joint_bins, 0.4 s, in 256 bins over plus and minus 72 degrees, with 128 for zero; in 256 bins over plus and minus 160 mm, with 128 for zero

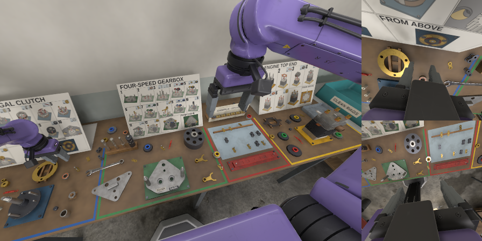R joints 151 57 66 116 -4 -127 102, 365 -216 367, 0 0 -100, 0 -100 0, 94. L joints 130 44 9 83 -30 -61 17, 528 454 52, 0 0 -100, -3 -100 0, 41. Torso joints 720. Base. Camera 127 -19 634, 64 -16 -75, -24 -97 0

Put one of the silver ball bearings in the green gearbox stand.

128 128 128 128 128 128 128 255 155 135 115 152 118 125 118 112 128 128 128 128
